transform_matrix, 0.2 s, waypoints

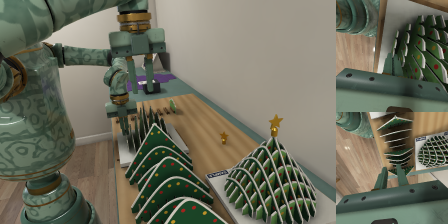R 404 -360 338, -1 1 -100, 100 3 -1, 24. L 353 -48 85, 0 -5 -100, 100 1 0, 2. Base. Camera 347 -852 472, 20 90 -38, 97 -25 -8
right matrix: -0.033 0.999 -0.006 0.404 0.999 0.033 0.008 -0.360 0.008 -0.006 -1.000 0.338; gripper: 0.024
left matrix: -0.006 1.000 -0.001 0.353 0.999 0.006 -0.051 -0.048 -0.051 -0.001 -0.999 0.085; gripper: 0.002
base: 0.000 0.000 0.000

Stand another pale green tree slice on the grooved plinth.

left matrix: -0.006 1.000 0.000 0.353 1.000 0.006 -0.024 -0.049 -0.024 0.000 -1.000 0.081; gripper: 0.000
